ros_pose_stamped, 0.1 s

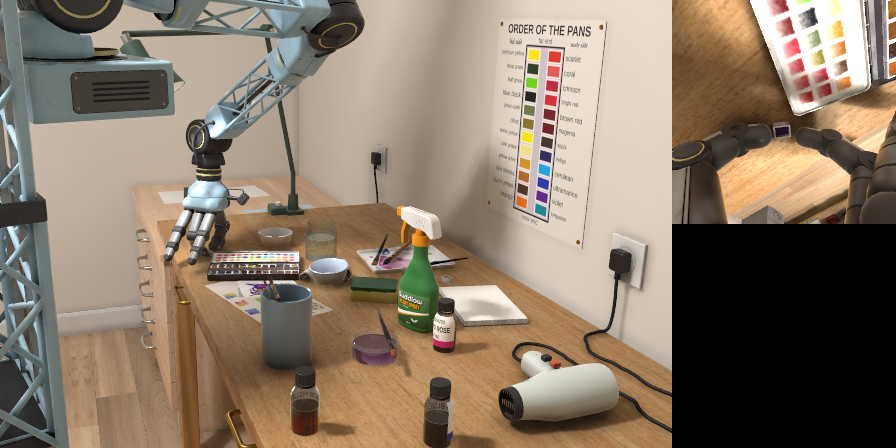R 440 393 11, -7 -5 -100, -81 -59 9, 24, tips 0 -25 158, 30 123 159, 0 22 160, -30 124 157. Base. Camera -241 -1180 566, 53 80 -27, 83 -55 1
pose: {position: {x: 0.4396, y: 0.3931, z: 0.0107}, orientation: {x: 0.890, y: -0.453, z: -0.021, w: 0.038}}
gripper: {position: 0.0243}
thumb: {thumb_x: 0.0000, thumb_y: -0.0254, thumb_z: 0.1583}
index: {index_x: 0.0303, index_y: 0.1228, index_z: 0.1588}
middle: {middle_x: 0.0000, middle_y: 0.0222, middle_z: 0.1602}
ring: {ring_x: -0.0303, ring_y: 0.1244, ring_z: 0.1571}
base: {forward: 0.0000, left: 0.0000, turn_left: 0.000}

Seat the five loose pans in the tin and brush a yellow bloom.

pose: {position: {x: 0.4398, y: 0.3929, z: 0.0100}, orientation: {x: 0.890, y: -0.453, z: -0.021, w: 0.036}}
gripper: {position: 0.0233}
thumb: {thumb_x: 0.0000, thumb_y: -0.0243, thumb_z: 0.1583}
index: {index_x: 0.0303, index_y: 0.1253, index_z: 0.1563}
middle: {middle_x: 0.0000, middle_y: 0.0217, middle_z: 0.1602}
ring: {ring_x: -0.0303, ring_y: 0.1244, ring_z: 0.1570}
base: {forward: 0.0002, left: 0.0000, turn_left: 0.000}
